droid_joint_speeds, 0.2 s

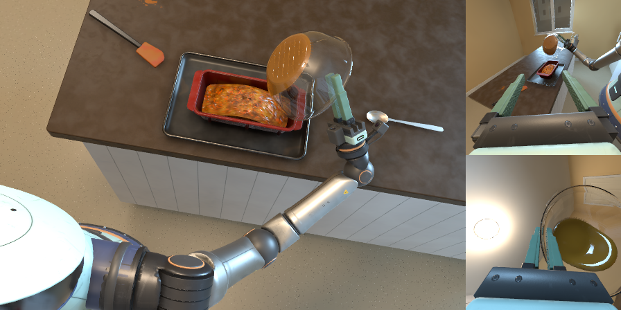R joints 27 26 38 71 -48 75 11, 508 -458 1196, 57 48 67, 49 45 -74, 10. L joints 17 45 31 133 -67 78 -17, 348 201 1234, 44 -88 -16, -90 -44 -3, 80. Torso joints 377. Camera -8 -280 1995, 37 0 -93, 16 -99 6

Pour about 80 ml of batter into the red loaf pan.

[0.01, -0.10, 0.14, -0.20, 0.15, -0.01, 0.06, 1.00, 0.00, 0.00, 0.00, 0.00, 0.00, 0.00, 0.00, 0.00, -0.001]
